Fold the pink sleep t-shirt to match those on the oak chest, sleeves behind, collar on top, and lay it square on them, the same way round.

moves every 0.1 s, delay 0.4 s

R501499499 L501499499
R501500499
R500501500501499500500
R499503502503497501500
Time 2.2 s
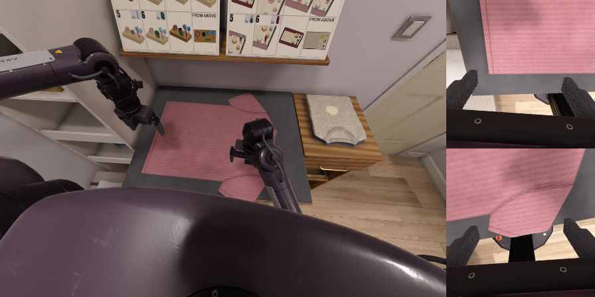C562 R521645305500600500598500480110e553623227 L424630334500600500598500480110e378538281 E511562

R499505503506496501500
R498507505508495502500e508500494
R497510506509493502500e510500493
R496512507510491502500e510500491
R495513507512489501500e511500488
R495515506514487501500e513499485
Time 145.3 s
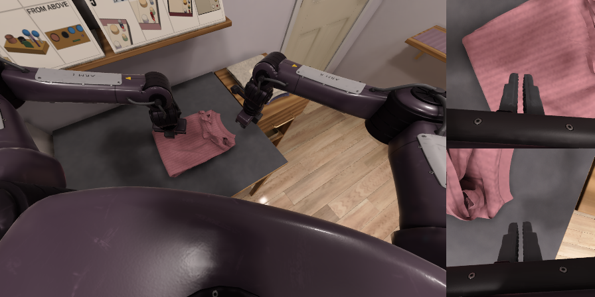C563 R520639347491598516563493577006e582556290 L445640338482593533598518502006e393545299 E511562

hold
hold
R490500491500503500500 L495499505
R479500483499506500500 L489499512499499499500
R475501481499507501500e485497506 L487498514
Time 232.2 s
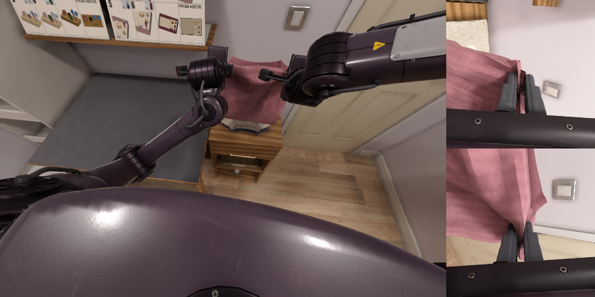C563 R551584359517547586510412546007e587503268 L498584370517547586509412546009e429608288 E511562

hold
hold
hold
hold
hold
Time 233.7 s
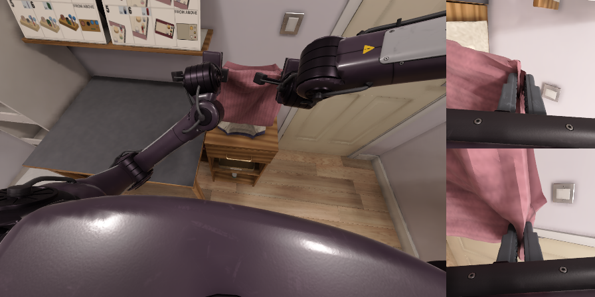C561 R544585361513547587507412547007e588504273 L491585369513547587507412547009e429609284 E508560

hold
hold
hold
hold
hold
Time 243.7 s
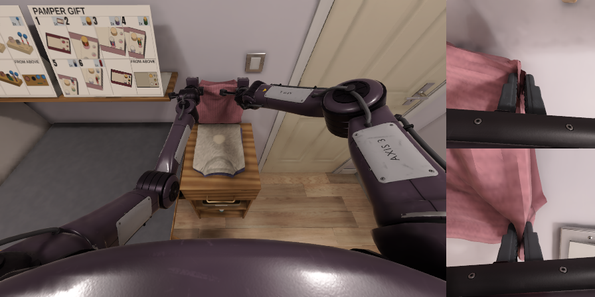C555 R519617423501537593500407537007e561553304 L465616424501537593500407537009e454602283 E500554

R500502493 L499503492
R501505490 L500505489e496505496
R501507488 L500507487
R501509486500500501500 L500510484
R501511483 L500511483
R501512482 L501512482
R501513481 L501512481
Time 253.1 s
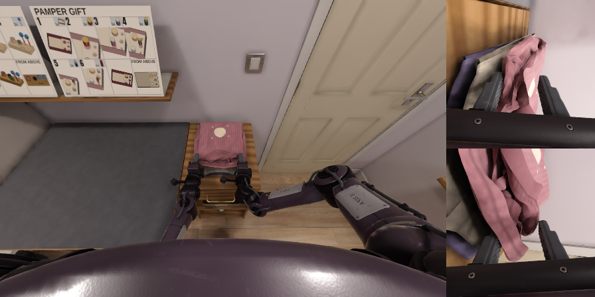C555 R519674354501530596500404530045e574599284 L464674354501529596500404529046e448625219 E500554

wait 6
R500500495 L499500496
R500501490e501505494 L499501491
R500501486e502509490 L500501487
R500501484e502511488 L500501484
R500501482e503511488 L500501481
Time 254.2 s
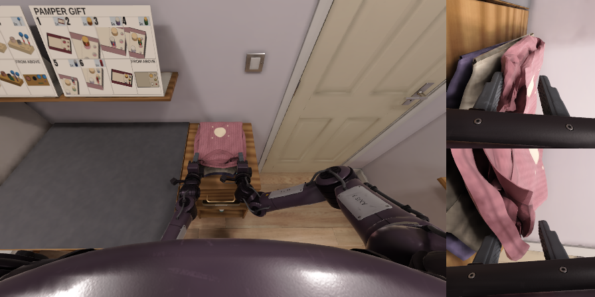C555 R519673354501529596500404529045e574600284 L464673354501529596500404529046e448624218 E500554

R500500479e503511487 L500500479
R500498477e504510486 L500498478e494496483
R500496477e504510486 L500496478
R499494477e505509486 L499494477
R499491478e506508485 L499491477
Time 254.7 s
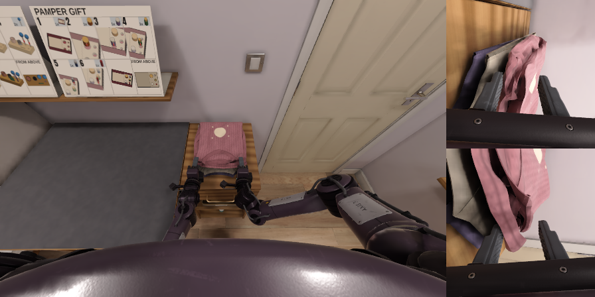C555 R519674346501530595500405530045e576605277 L464674346501529596500404529046e447623211 E500554

R500489481e507507485 L500489481
R500489485501500500500e507506485 L500489486
R499493492e504504490 L500493492
hold
hold
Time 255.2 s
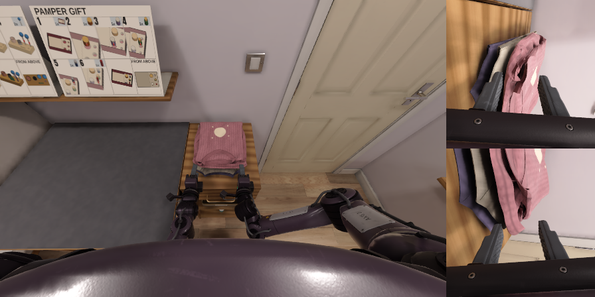C555 R519671334501530595500405530045e580610270 L464671335501529596500404529046e445619200 E500554

hold
hold
R500499498
R500500499500500500503 L500500500500500500503
R500503502e500502497 L500503503
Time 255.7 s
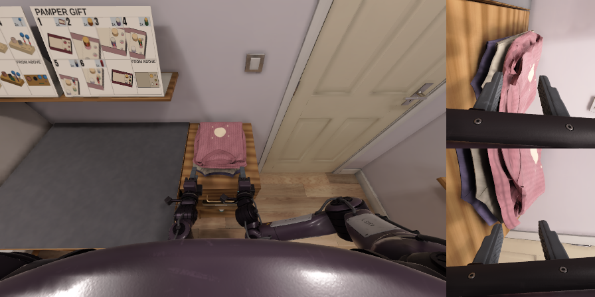C555 R519669332501529596500404529045e581611267 L464669332501529596500404529046e444618198 E500554

R499505505500500500505e500504495 L501505507500500500505
R499508507e499504495 L501507510
R499508508500500500503e498503496 L502508511499500500504
R499507508e498502496 L502506511
R499506509e498502498 L501504510
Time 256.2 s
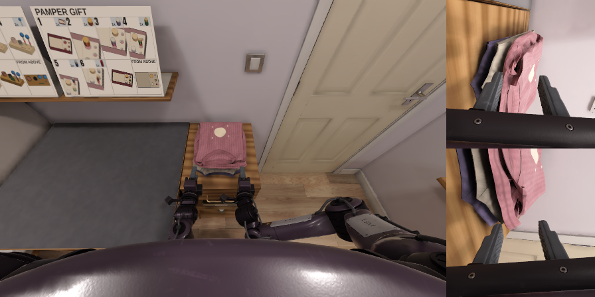C555 R519670332501529596500404529045e581611267 L464670333501529596500404529046e445619200 E500554

R500504509 L501504510
R500502508 L500502510
R500501508 L500501509
R500501509500499500503 L500500509500500500503
R499500510 L500501510
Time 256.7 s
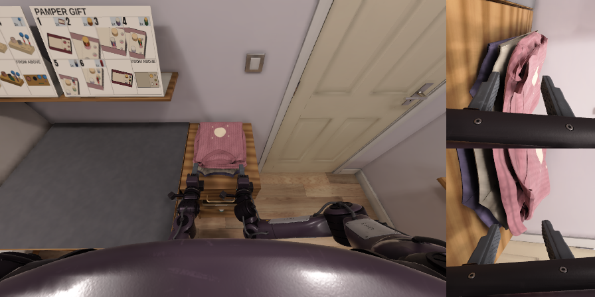C555 R519674338501529596500404529054e579613264 L465674340501529596500404529054e446622207 E500554

R500499510 L500501511
R500499510 L500501510
R500500509 L499501508500500500503
R499500506 L499502506
R499500504
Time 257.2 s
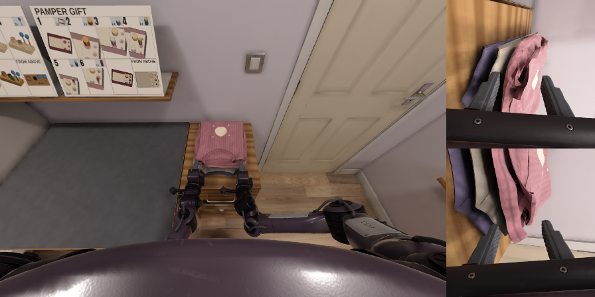C555 R519675343500529596500404529054e579612266 L465674346501529596500404529054e447623213 E500554

L499502502
hold
hold
L499501500500500500500
hold
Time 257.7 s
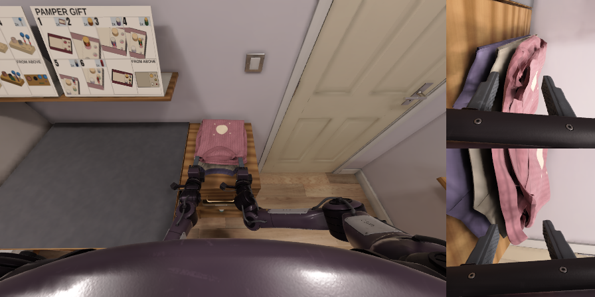C555 R519675347500529596500404529056e578612267 L465674349501529596500404529056e447624215 E500554

hold
R500499499 L499500499
R501499497 L498500497
R501499495501501500500 L497500495
R502499493 L496500494
R504499492 L495498494
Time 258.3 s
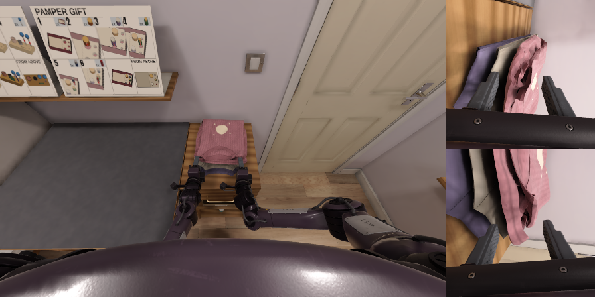C555 R519675347500530596500404530057e578612267 L465675349501529596500404529056e447624215 E500554

R507499493 L494498493
R511500495 L491500494
R515501496 L488501496
R518502497e511494500 L484501497
R520502498 L481502498
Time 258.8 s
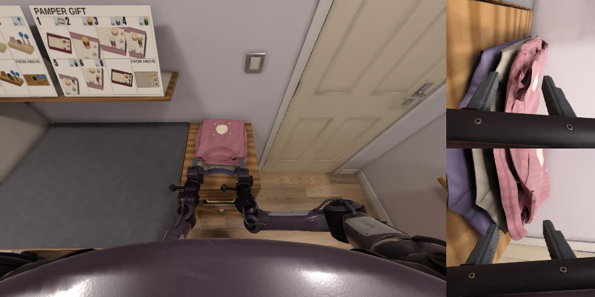C555 R521675344501529596500404529057e580612265 L464675347501529596500404529056e446623212 E500554

R516501500 L483503500
R510502501 L488503502
R506502505 L492502505
R506502509 L495502509
R504501513 L497501513
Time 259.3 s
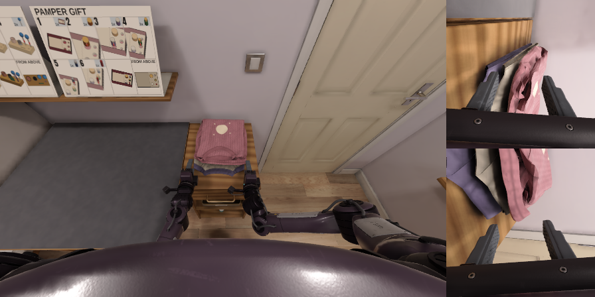C555 R530676343501529596500404529057e586610264 L456676345501529596500404529056e442623211 E500554

R503500515 L498501515
R501500518 L499500518
R501500520 L500500519
R499499520 L500499519
R498499518 L501499518
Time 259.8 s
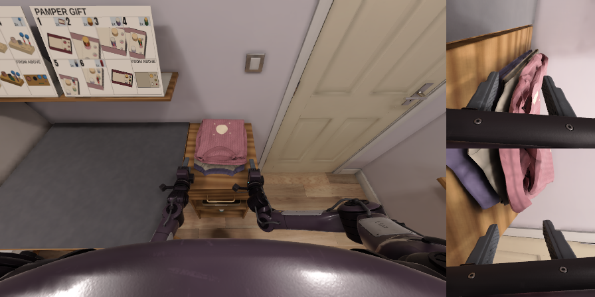C555 R533677347501529596500404529057e587609265 L452677350501529596500404529056e441624215 E500554

R498499514 L501499514
R499499510e496498507 L501499509
L500499504
R499499500
hold
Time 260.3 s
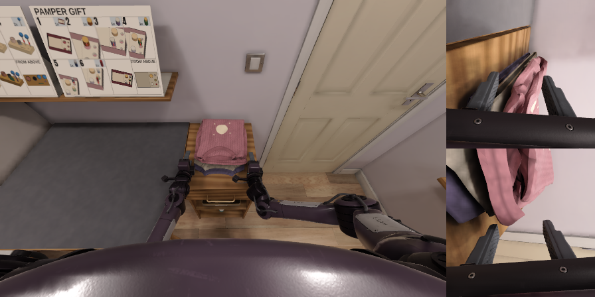C555 R533678359501529596500404529057e584608268 L453678361501529596500404529056e442626226 E500554

L500499499
hold
R497499500 L503499499
R494499500 L506499499
R493499499 L507500499
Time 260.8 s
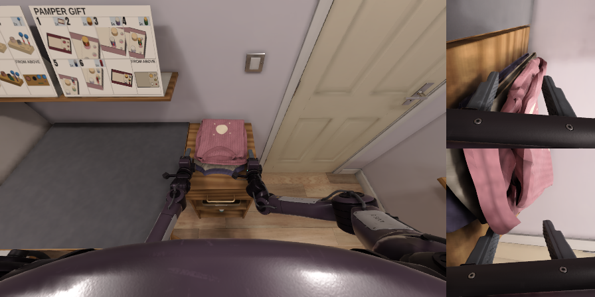C555 R533678361501529596500404529057e583608269 L453677363501529596500404529056e442626227 E500554

R493499498 L506500499
R495499499 L506499499
hold
hold
hold
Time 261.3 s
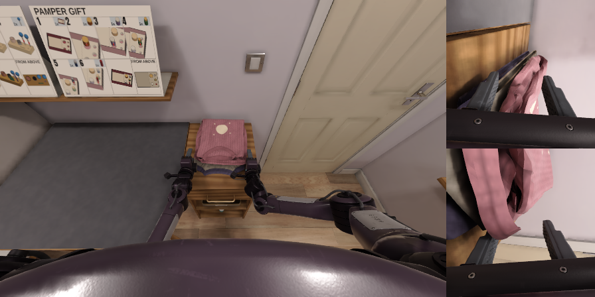C555 R531678361501529596500404529057e582608270 L455678363501529596500404529056e444626228 E500554

L503499499
hold
hold
L503499499
hold
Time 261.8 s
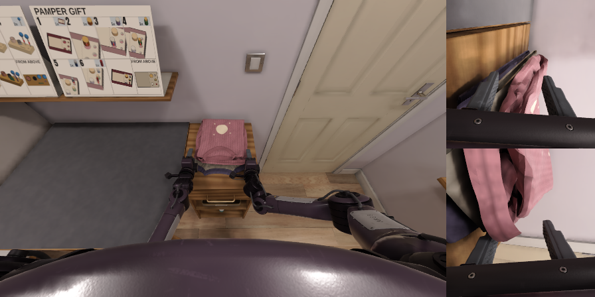C555 R530678361501529596500404529057e581608270 L455678363501529596501404529056e444626228 E500554

hold
R497499498
R497499496 L503499496
R496499494 L502500493500499499500
R496500494500499501500 L502500492
R496500494 L502500492500499499500
R496499495500499500500 L502500493
R496499495500499500500 L502499494
R496499495500499501500 L502498492500499500500
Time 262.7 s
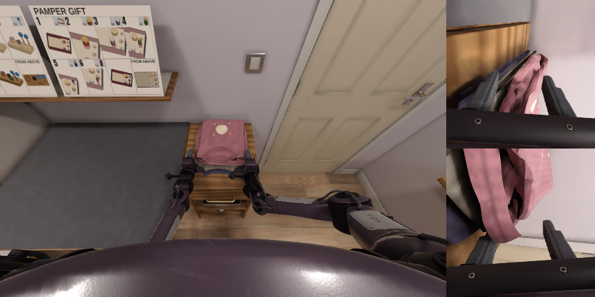C555 R529677360501529596500404529056e581609269 L456678361500529596500404529056e445626226 E500554

R496499495500499501500 L502498492
R496499494500499501500 L503499493
hold
R497500497
hold
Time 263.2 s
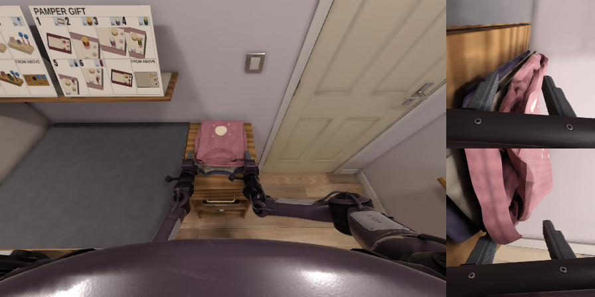C555 R528677358500528596499404528057e582609269 L456677359498530596500404530057e445625223 E500554

L502499498
hold
R498499499
hold
R499499499
R500499499 L500499498500500499500
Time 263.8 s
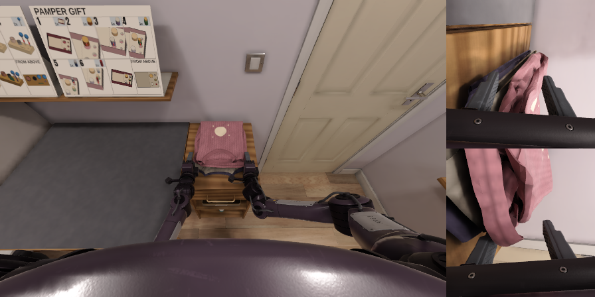C555 R528678357499528596499404528056e582609269 L456678357498529596500404529056e445625222 E500554

R503499499 L498499498
R506499499 L495499499
R507499499 L494499499
R506499499 L494499499
hold
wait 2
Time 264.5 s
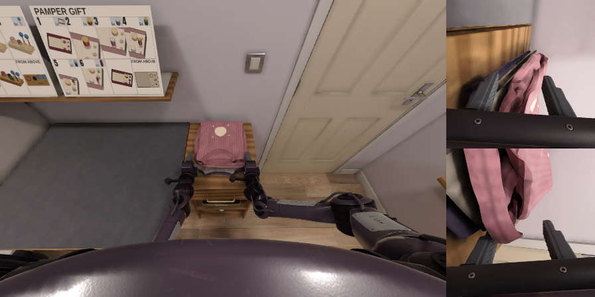C555 R529677357499529596500404529057e583608268 L455677357498529596500404529056e445625222 E500554

R501499496 L499499497
R503499492500500500497 L498499494500500500497
R505500488 L497498491
R505499486500501500500 L497497488501501500500
R503498484 L497496486
R501498483499501499500 L497496485500501500496
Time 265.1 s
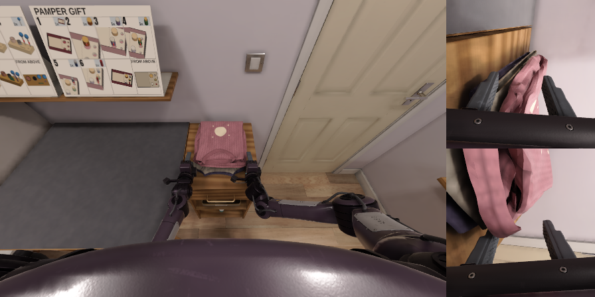C555 R531677356499529596500404529057e585608267 L454677356498530596500404530056e444625221 E500554

R499497482499501499496 L499495485
R496494482500501500493 L501493485500501500497
R493491481e500500499 L505492484
R491489482501500500497 L507492483500500500497
R489489487 L510492487
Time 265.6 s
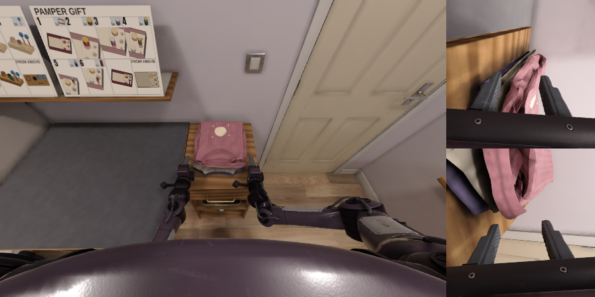C555 R532677349500530596500404530054e587608265 L452676350499529596500404529049e443624215 E500554

R488491492 L512494492
R486492498 L513495496
R484493502500500500497 L513496498
R483495503 L513497499
R483496502 L512498500501500499497
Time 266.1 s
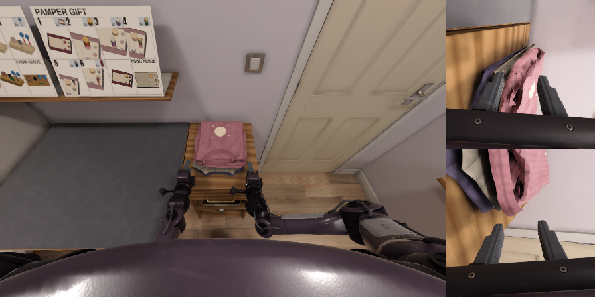C555 R528672340501529596500404529044e587609264 L456672343500529596500404529043e444622207 E500554

R486497501 L510498502
R489498501 L507499502
L504499500
R498499499
L500499499
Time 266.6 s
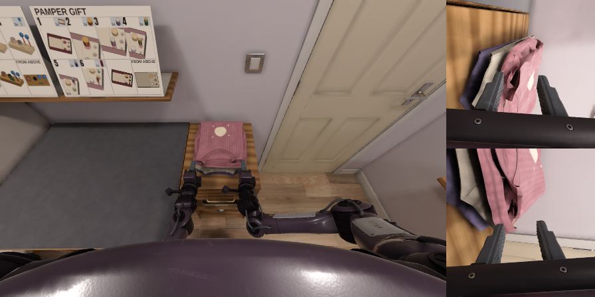C555 R520670341501529596500404529041e583611265 L463671342500529596500404529043e447621206 E500554

hold
hold
hold
R500499502 L501499501
R500500505 L502499504
R500500508501500500500 L503498506500501501500
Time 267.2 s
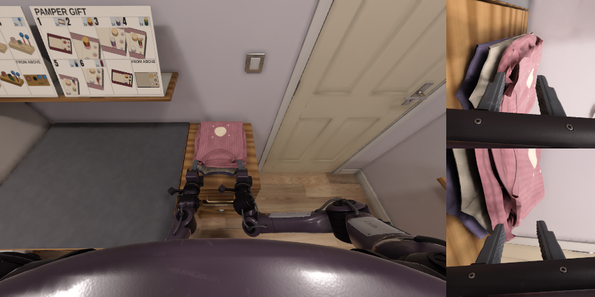C555 R517669342501529596500404529041e580612265 L465671343500529596500404529040e449622207 E500554

R500500510 L504498508
R500500511501500500500e496498506 L503499508501501500500
R500500510502500500500e495499506 L502499509
R500500510e495500505 L501499509501500500500
R499500510501500500500 L501499508501500500500
R500499510 L500499509501500500500
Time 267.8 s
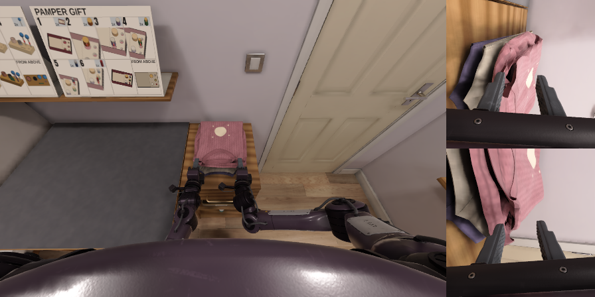C555 R518670346501529596500404529041e579611267 L466670346501529596501404529040e449623211 E500554

R500499510 L500500510501500500500
R500500511 L500499511
R500499512 L499499510
R500499509 L499499508
R500499506 L500500505
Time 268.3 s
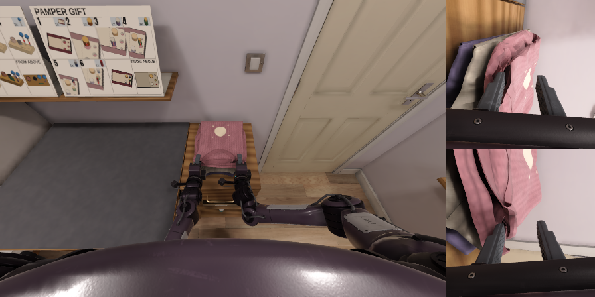C555 R518670352501526596500404526041e578611269 L467670352501527596501404527040e450624216 E500554

R499499502 L500499503
R499499500501500500500
hold
hold
R500499499
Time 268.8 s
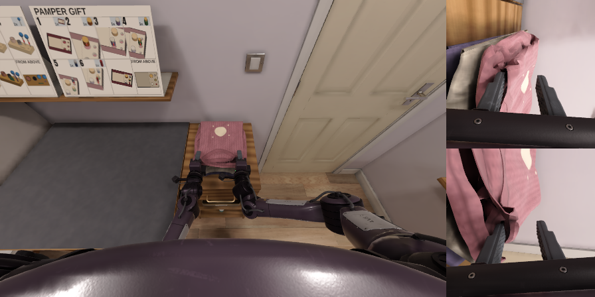C555 R518670357501526596500404526041e577610270 L467670356501526596501404526040e450624219 E500554

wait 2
R500498499
R500496500500500500497 L499499500
R500496501 L499499501
R500497502500500500496 L500499501
R500498504 L500499501501499500500
R500498505 L500499501
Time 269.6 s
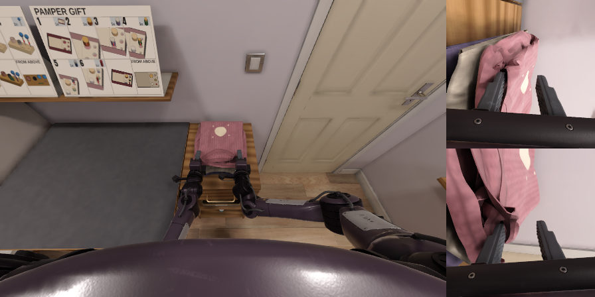C555 R518670357501526597500403526041e577610270 L467670357501526596501404526040e450624220 E500554

R499499506 L500499501
R499499506500500501493 L500498501500500499493
R500500503 L499499500
R500501500500500500493 L499501499
R500502499 L500502499
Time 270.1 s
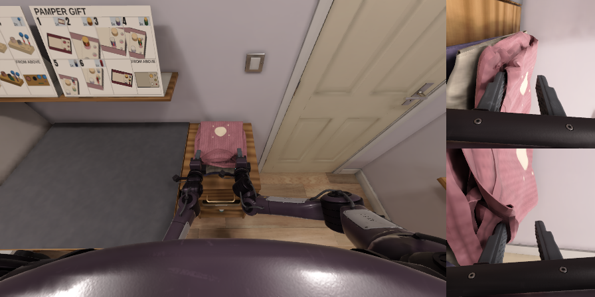C555 R518669360501526597500403526037e576610271 L467670358500526597501403526040e451625221 E500554

R499502499500500500493 L500502499500500500493
R499502499 L500502499
R500502499500500500494 L500502499500500500493
hold
R500499498500500500497 L499500499500500500493
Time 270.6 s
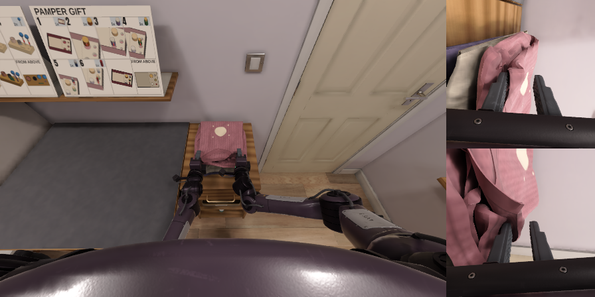C555 R518670361501526597501403526016e576610271 L467671358501526597500403526026e451625221 E500554

hold
R500500499500500500497 L500499499501500500496
hold
L500499499500500500497
R500499499500500500504
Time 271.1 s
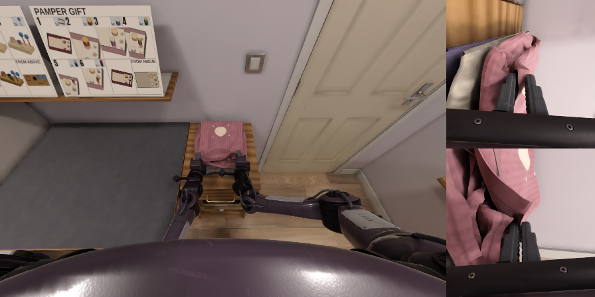C555 R518671361501526596501404526003e576610271 L467672358501526597500403526012e451625221 E500554

hold
hold
L500499499500500500497
hold
hold
R499497497 L499498498500500500504e496501501
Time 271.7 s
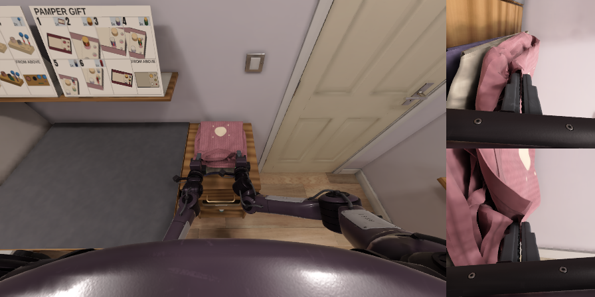C555 R518671361501526596501404526002e576610271 L467672358501526597500403526003e451625221 E500554

R499496494 L499496497
R500495491501500499500 L499494495
R500494489 L500493494
R500494488e503498501 L500493494
R499495487 L499495493500500501500
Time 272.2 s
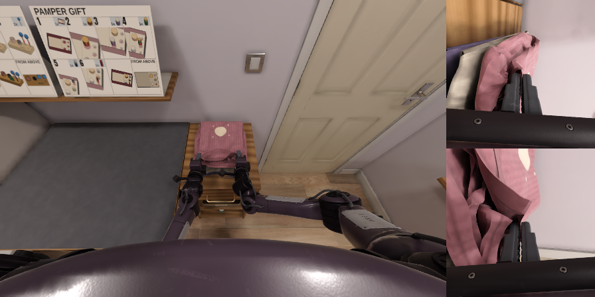C555 R518670360501526596501404526002e576610270 L467671357501526597500403526003e450625221 E500554

R500496487 L499496493
R500498487 L499498492
R499499487 L499499491
R499499487 L499499491
R499499487 L499499491
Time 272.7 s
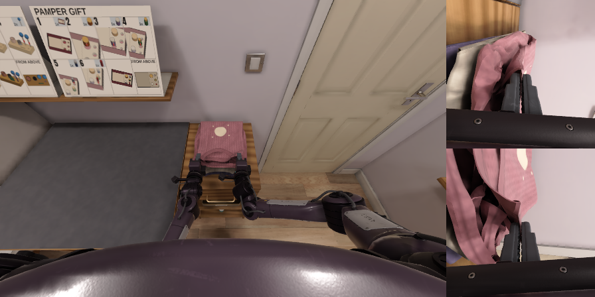C555 R517668354501526597500403526002e578610270 L467668355500526597501403526003e450624218 E500554

R499500488 L500499491
R500500490 L500500492
R500500493 L499500494
R500500496
L500499499
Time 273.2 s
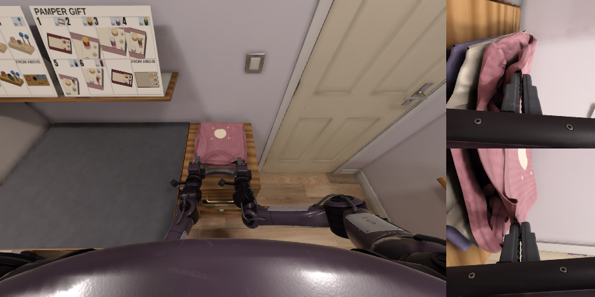C555 R517668348501526597500403526002e579611268 L466668350500526597501403526003e449623214 E500554

R500499499
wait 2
R500501498501501500500 L499502497
R500504497 L499505496501501500500
R499508496501500500500 L499507496502501499500
R499509495 L499509495
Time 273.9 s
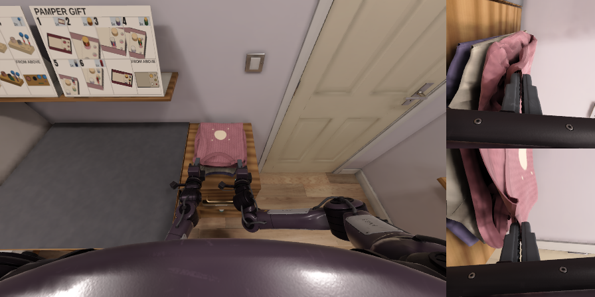C555 R517668346501526597500403526002e579611267 L466668349500526597501403526003e449623212 E500554

R500510496501500500500 L500509495501500500500
R500510497502500500500 L500510496501500500500
R500508497e492503500 L500508497502500500500
R500507497 L500507497
L500504498
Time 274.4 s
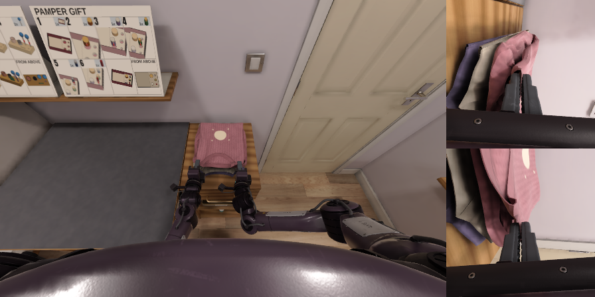C555 R518672344501524597500403524002e576614265 L466672347501524597500403524003e448623212 E500554

hold
hold
hold
hold
R500497500501500500512 L499497500500500500511
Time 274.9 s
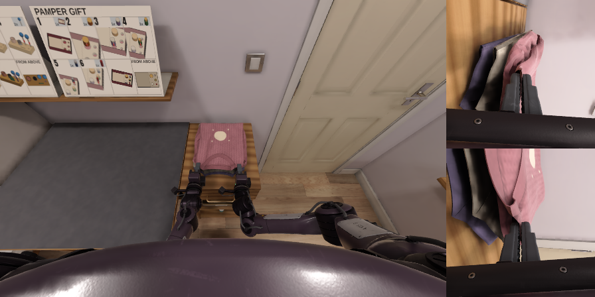C555 R518676344501522597500403522002e574615264 L466676346501522597500403522003e449623213 E500554

R500494500501500500524 L499494500500500500523
R499493500500500500500 L500493500
R500493501500500500531 L500493500500500500533
R500493501 L500493501
R500493501 L500494501
L500496500
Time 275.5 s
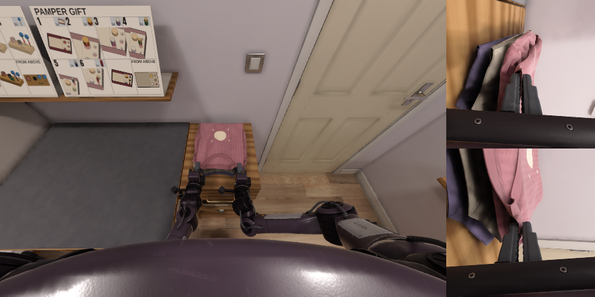C555 R517674344501522598500402522019e575614265 L466674346501523597500403523010e448623213 E500554

hold
R500501496 L500501497
R500503493 L500503494
R499504491 L500504491
R499504489 L499503488
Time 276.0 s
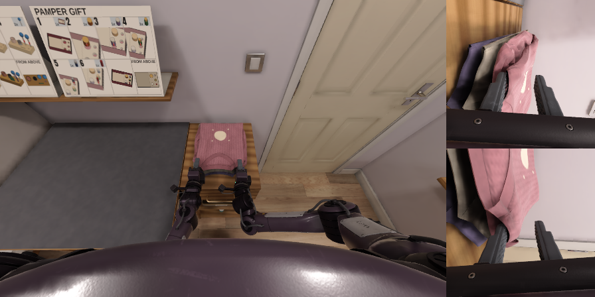C555 R517672345501522598500402522036e576613266 L466672347501523597500403523036e448623212 E500554

R500503485e501506487 L499503485
R500501482e502508482 L500502483
R500499480e503507482 L500499481
R500497480e504506482 L500496480
R500493480e506505482 L500493480
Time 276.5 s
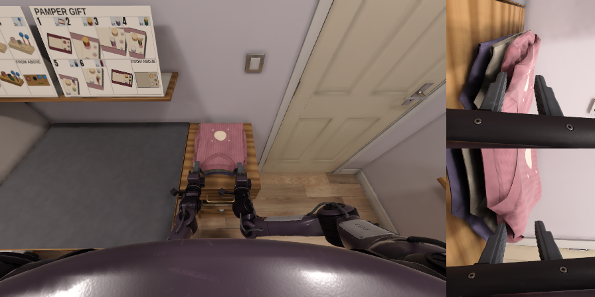C555 R517674340501522598500402522036e575615262 L466674342501523597500403523036e448622208 E500554

R499489481e507504483 L499490481
R500487485e507502484 L499487485
R500487490e506501486 L500487490
R500492495e503501492 L500492495
hold
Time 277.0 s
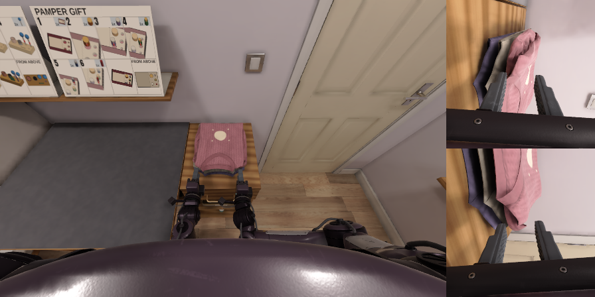C555 R517671329501522597500403522036e578618252 L466671332501523597500403523036e447619199 E500554

hold
hold
R499496498500500500503 L500497498500500500504
R500493496500500500511e503500494 L499493497500500500512
R501489495e505500489 L498489496
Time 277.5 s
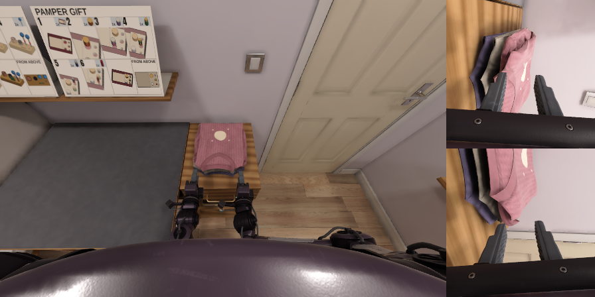C555 R517668327501522598500402522036e580619248 L466668330501523597500403523036e447617196 E500554

R502485495500500500520e507500487 L497485495501500500521
R504482495e509499487 L496481495
R506479495500500500509e511498486 L494479495500500500509
R507476496e511497486 L493477496
R507475496501500500507e511496485 L492475496500500500507
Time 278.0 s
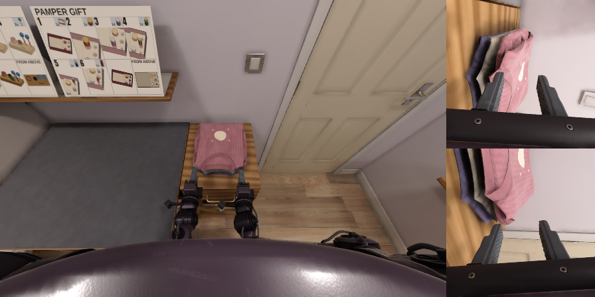C555 R518663326501522597500403522056e582619244 L465664328501522597500403522057e446616194 E500554

R508473496e511496483 L491473496e491494491
R510471496500500500508e512495480 L490472495500500500508
R513469496e513494478 L487468496
R515466497501500500507e513492479 L484466497501500500507
R515465497e515490486 L484466497
